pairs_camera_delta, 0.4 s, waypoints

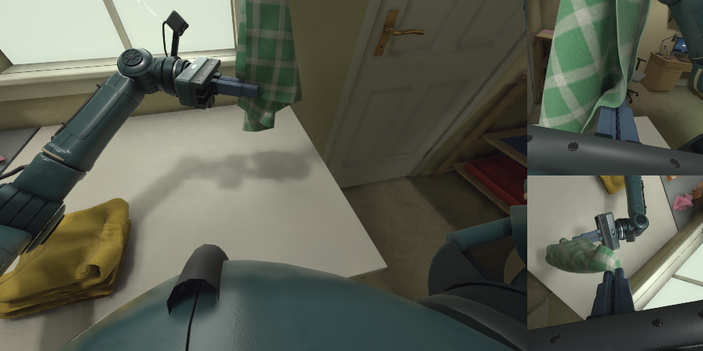R -4 -352 225, -50 59 63, -86 -41 -30, 2. L -22 -160 377, 99 16 -1, -13 74 -66, 2. Base. Head -14 48. Camera 1225, 0 -66 -75

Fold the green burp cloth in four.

R: position x=+0 y=+0 z=+0 grip=+1 | L: position x=+0 y=+0 z=+0 rotation rx=+0.0 ry=+0.1 rz=+0.1 grip=-2 | base forward=+0 left=+0 turn_left=+0.0
